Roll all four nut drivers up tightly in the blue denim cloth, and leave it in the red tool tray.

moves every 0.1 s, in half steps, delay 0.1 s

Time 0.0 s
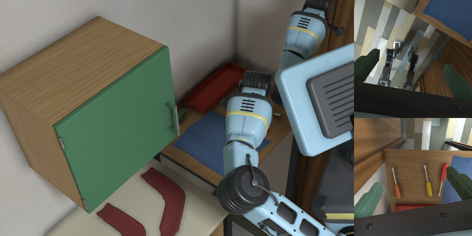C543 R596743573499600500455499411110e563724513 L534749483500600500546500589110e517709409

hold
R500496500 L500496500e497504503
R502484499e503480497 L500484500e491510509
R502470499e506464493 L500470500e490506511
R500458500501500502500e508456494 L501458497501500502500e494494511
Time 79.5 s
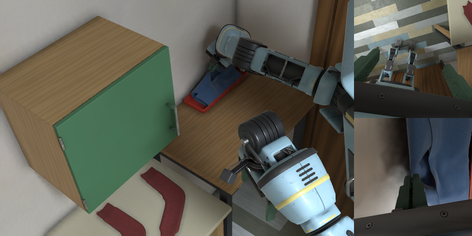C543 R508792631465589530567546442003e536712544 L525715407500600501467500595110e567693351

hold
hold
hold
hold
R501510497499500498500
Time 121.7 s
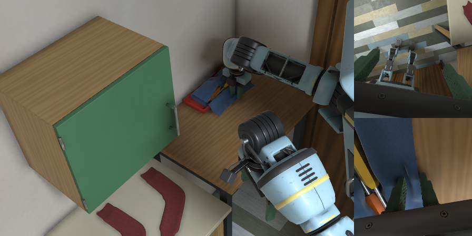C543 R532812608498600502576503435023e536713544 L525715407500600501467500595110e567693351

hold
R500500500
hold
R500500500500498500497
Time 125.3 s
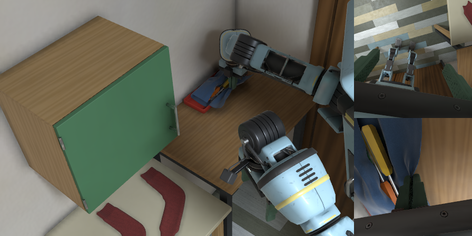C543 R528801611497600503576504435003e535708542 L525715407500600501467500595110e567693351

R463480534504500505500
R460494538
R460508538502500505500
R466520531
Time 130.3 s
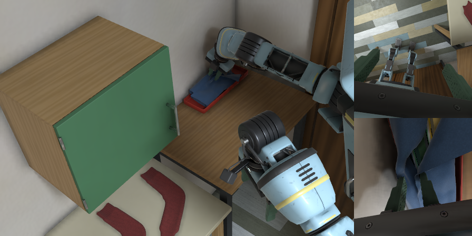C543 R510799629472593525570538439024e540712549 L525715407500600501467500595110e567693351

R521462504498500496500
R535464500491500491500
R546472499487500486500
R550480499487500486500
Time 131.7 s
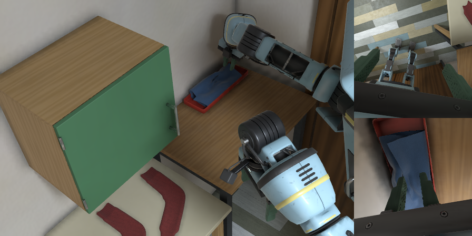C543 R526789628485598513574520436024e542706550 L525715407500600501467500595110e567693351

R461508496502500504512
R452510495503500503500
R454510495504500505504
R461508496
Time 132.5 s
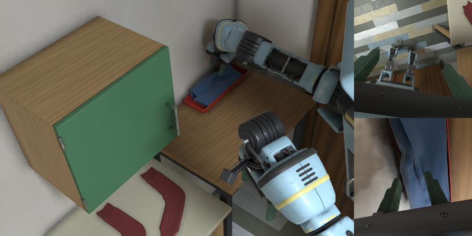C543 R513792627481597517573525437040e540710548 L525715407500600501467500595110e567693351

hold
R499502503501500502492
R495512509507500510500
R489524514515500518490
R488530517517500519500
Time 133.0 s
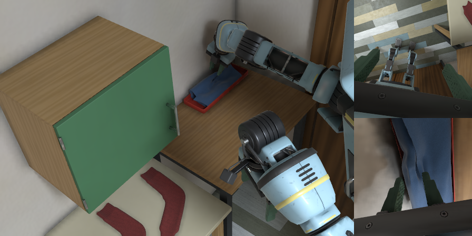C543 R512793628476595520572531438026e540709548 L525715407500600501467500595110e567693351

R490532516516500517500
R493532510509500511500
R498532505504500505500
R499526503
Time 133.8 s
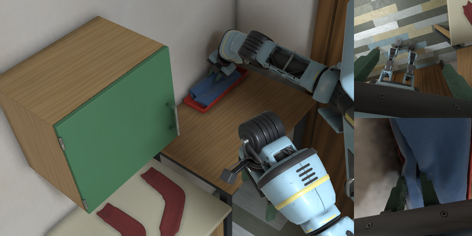C543 R510804631466589530568545442025e543713552 L525715407500600501467500595110e567693351

hold
hold
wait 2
R501504497497500499495
R503506497496500495490
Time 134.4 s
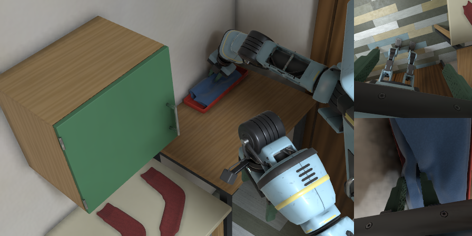C543 R510804631466589529568545442024e543713552 L525715407500600501467500595110e567693351

R501504497495500494500
R501502497495500494495
R503502497496500495500
R503504497496500495497
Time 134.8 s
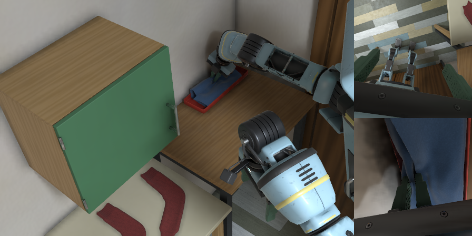C543 R510805631470592526570539440010e542715551 L525715407500600501467500595110e567693351

R502502499496500495500
R502502499497500497495
R503502497
R503500497
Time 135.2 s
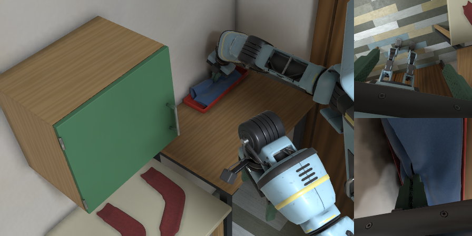C543 R511805630473593524571536439003e543717551 L525715407500600501467500595110e567693351

hold
hold
R500498500
R498494501
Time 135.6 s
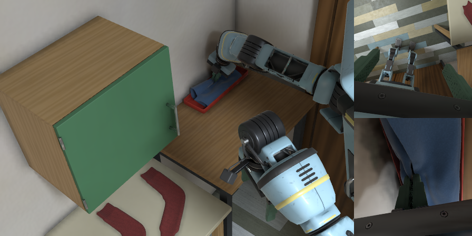C543 R511805630473593524571536439003e542716551 L525715407500600501467500595110e567693351

R498494501501500502500
hold
hold
hold
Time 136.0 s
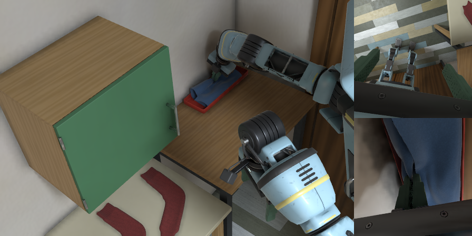C543 R511804630472593524570537439003e542716551 L525715407500600501467500595110e567693351

hold
hold
hold
hold
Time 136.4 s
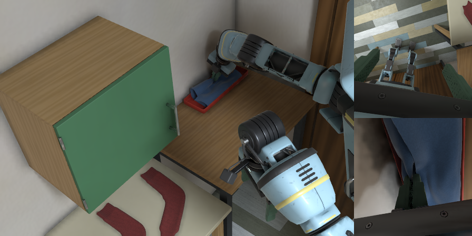C543 R511804630472593524570537439003e542716551 L525715407500600501467500595110e567693351

hold
hold
R495492504504500505500
R491484509509500509500
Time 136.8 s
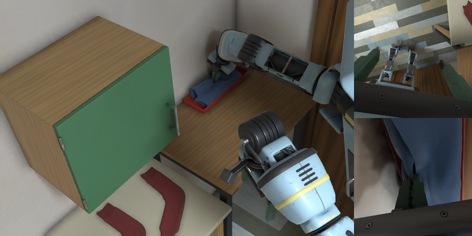C543 R511804630472593524570537439003e542716551 L525715407500600501467500595110e567693351

R491480509509500509500
R493478508508500507500
R493478503e503478501
R495476502503500503500
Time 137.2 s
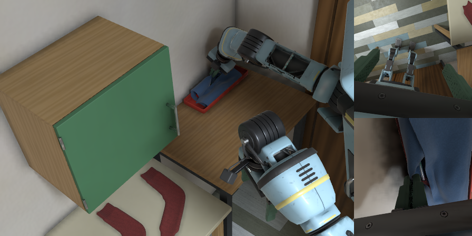C543 R509799632466589530567545442003e542711551 L525715407500600501467500595110e567693351

R498476501
R499478498
R497486499
hold
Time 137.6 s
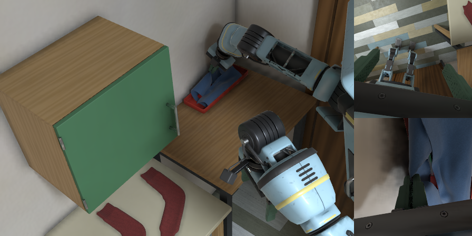C543 R508795632465588531567547442003e542707550 L525715407500600501467500595110e567693351

hold
hold
hold
hold
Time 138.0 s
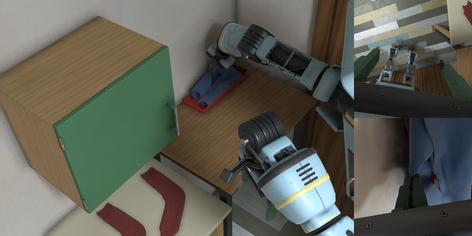C543 R508795632465588531567547442003e542706550 L525715407500600501467500595110e567693351

hold
R498492501501500502500
R499486503
R496482502503500501500
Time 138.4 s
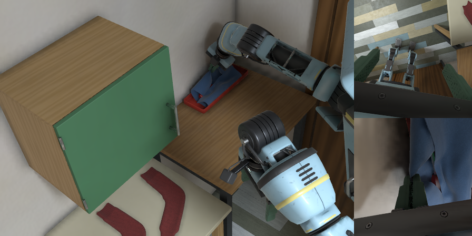C543 R508794632464588531567547442003e542706550 L525715407500600501467500595110e567693351

R496484502503500503500
R498490501
hold
R498498501
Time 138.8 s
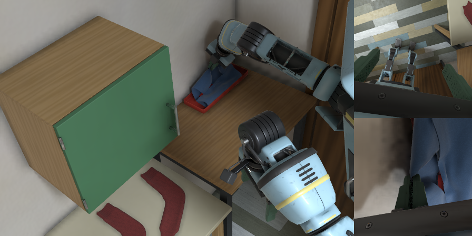C543 R508791632463587532566549443003e542704550 L525715407500600501467500595110e567693351

hold
hold
hold
hold
R495502504505498506500
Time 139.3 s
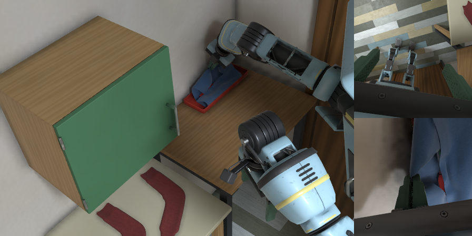C543 R508791632463587532566549443003e542704549 L525715407500600501467500595110e567693351

R493504508509500511500
R493506510513500514500
R492506510514500516500
R492504506510500513500
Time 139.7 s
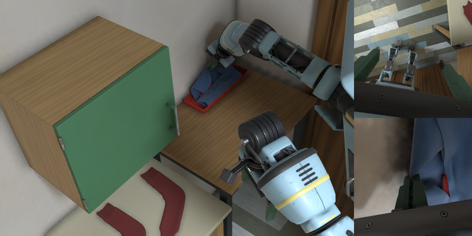C543 R506792634457582537563557446003e544702552 L525715407500600501467500595110e567693351

R495502504508500507500
R496502502504500505500
hold
hold
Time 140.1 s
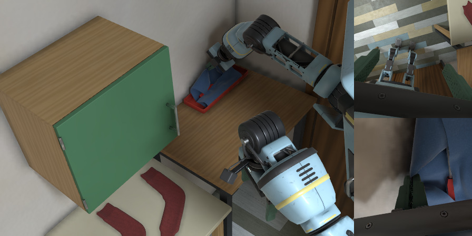C543 R505793635452577542558564450003e548701554 L525715407500600501467500595110e567693351

hold
hold
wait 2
R502494499495500494500
R505488496490500487500
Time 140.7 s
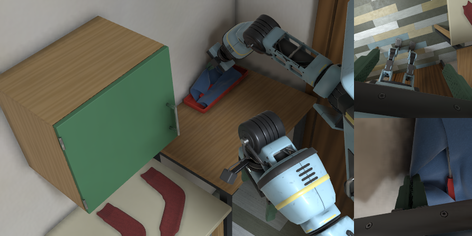C543 R505793635451577542558564450003e548701554 L525715407500600501467500595110e567693351

R507486492486500484500
R507488492486500484500
R507490492487500486500
R506492493491500489500
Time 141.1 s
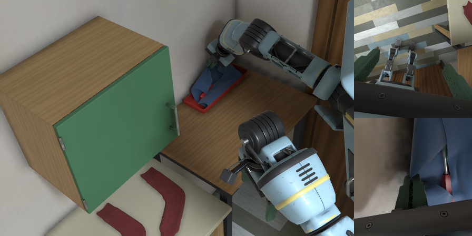C543 R507790633461585534565552445003e543703551 L525715407500600501467500595110e567693351

R505496496495500494500
hold
hold
hold
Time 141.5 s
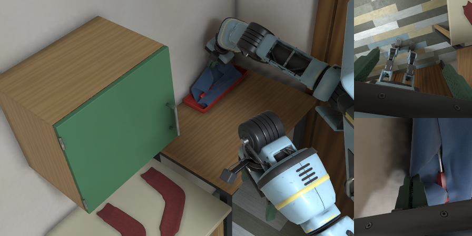C543 R508789633466589530567546442003e542704549 L525715407500600501467500595110e567693351

hold
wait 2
R496500495
R491500491501500502500
R491500489
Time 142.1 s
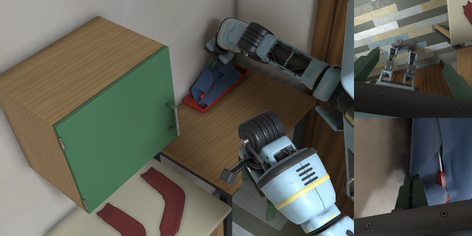C543 R507789632465589530567546442003e542704549 L525715407500600501467500595110e567693351

R491500491501500502500
hold
R499500498
hold
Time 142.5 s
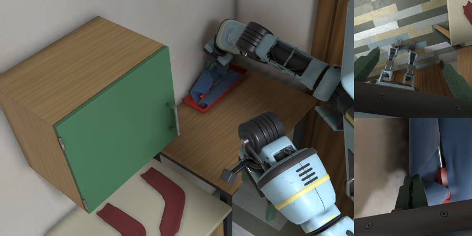C543 R505789630464588531567547443003e541703548 L525715407500600501467500595110e567693351

hold
hold
R505500496496500495500
R512502492491500489500
R519504489485500482500
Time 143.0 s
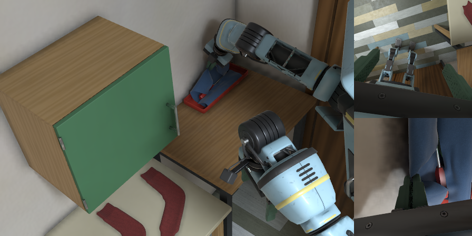C543 R506789630466590529568544442003e541703548 L525715407500600501467500595110e567693351

R523504487482500480500
R524508485479500479500
R526512484479500479500
R524514485482500480500
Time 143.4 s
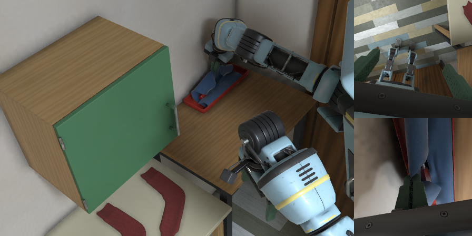C543 R511791627481597516573525437003e540708548 L525715407500600501467500595110e567693351

R520512486486500484500
R512508492494500492500
hold
hold
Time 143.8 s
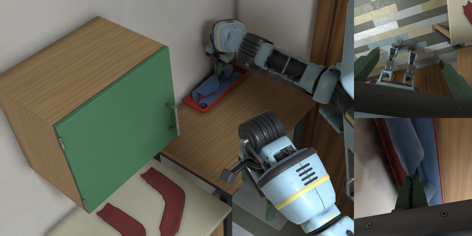C543 R515793625490599509575513435003e541713550 L525715407500600501467500595110e567693351

hold
hold
hold
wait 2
R497498493499500498500
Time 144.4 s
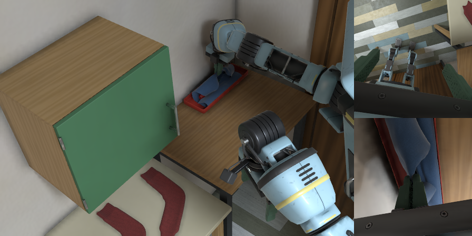C543 R515793625490599509575513435003e541713550 L525715407500600501467500595110e567693351

R494498487
R494500483497500497500
R497502484
R498504490
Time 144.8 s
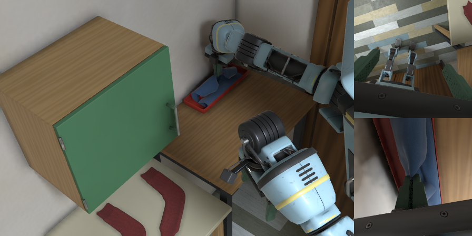C543 R514793622492599508575511435003e540712548 L525715407500600501467500595110e567693351

hold
hold
hold
hold
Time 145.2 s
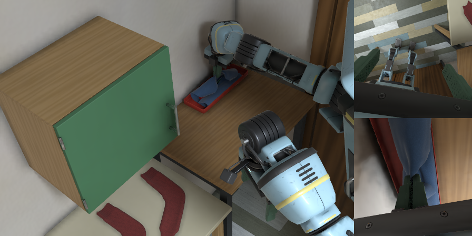C543 R514793621492599507575511435003e539712548 L525715407500600501467500595110e567693351

hold
hold
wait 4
R511506495499500498500
R523514492497500497500
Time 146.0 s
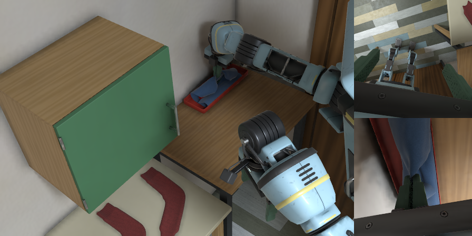C543 R514793621492599507575511435003e539712548 L525715407500600501467500595110e567693351

R526520490496500495500
R527526492495500494500
R522528495495500494500
R518528496495500494500
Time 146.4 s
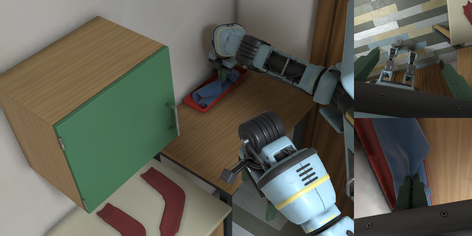C543 R520798619496600504576506435003e539713548 L525715407500600501467500595110e567693351

R510522498496500495500
R504514498
R502506499499500498500
hold
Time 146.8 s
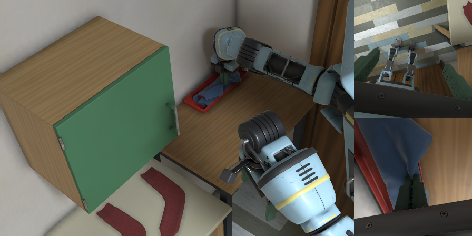C543 R521802618498600501576502435003e540717549 L525715407500600501467500595110e567693351

hold
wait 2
R504508500
R506514499
R504514500
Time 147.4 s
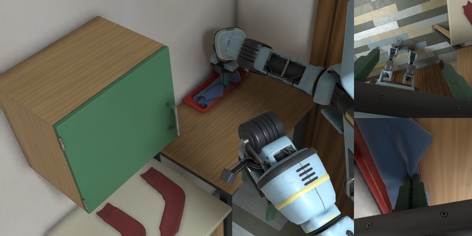C543 R522803618499600501576502435003e541717549 L525715407500600501467500595110e567693351

R502510499500500500510
R503506497500500500509
R506502493500500500516
R507500492
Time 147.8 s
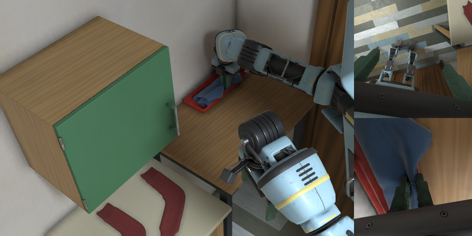C543 R523805618499600501576502435012e541718549 L525715407500600501467500595110e567693351

R509498491500500500515
R509498491
R507496492500500500504
R506490495
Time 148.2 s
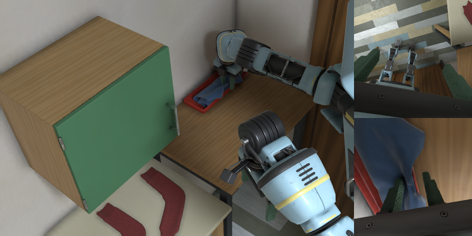C543 R524805616499600501576502435034e539716548 L525715407500600501467500595110e567693351

R504482498501500502500
R502462504503500503500
R501442508504500505505
R505434515505500506500
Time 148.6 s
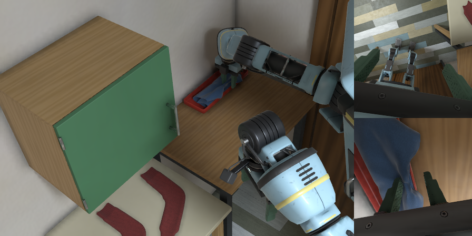C543 R525801616497600503576504435038e538712546 L525715407500600500467500595110e567693351

R512438521504500505500
R513450523503500503500
R511462519503500503500
R505480511
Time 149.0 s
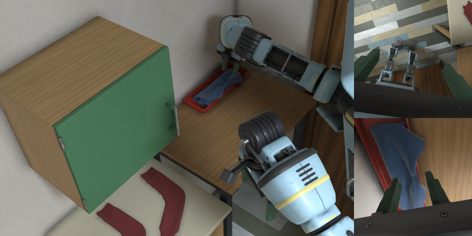C543 R527787620494600506576509435043e539704546 L525715407500600501467500595110e567693351

hold
hold
hold
R493504499496536502509
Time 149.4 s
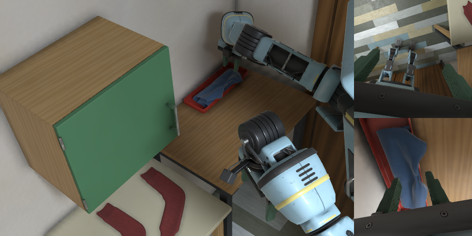C543 R528785621493600507576510435043e539702546 L525715407500600501467500595110e567693351

R486508498493570503517
R483512497492580506500
R483512497493582508510
R483510497493582508500
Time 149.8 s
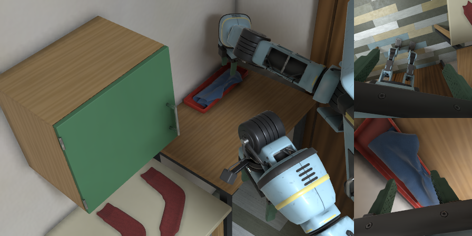C543 R525787621493600505536507407066e538706546 L525715407500600501467500595110e567693351

R481510497493582510508
R482510499496582511500e497506497
R484510498498582510508e492504493
R483510497498582510500e488506483
